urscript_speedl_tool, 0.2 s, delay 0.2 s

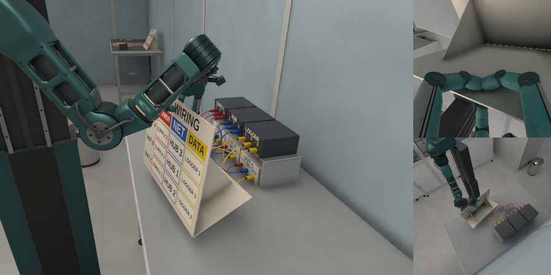R -75 273 750, -33 88 35, -13 32 -94, 1, tips 0 -6 135, 6 4 134, -11 6 137. Base. Camera 596, 1 42 91, 100 -3 0

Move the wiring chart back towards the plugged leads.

speedl(in_tool([-0.008, -0.155, 0.094, -0.08, -0.16, 0.10]), a=5)
rq_move(241)
set_thumb([0.000, 0.000, 0.000])
set_index([0.000, 0.000, 0.000])
set_middle([0.000, 0.000, 0.000])
set_base([0.000, 0.000, 0.00])
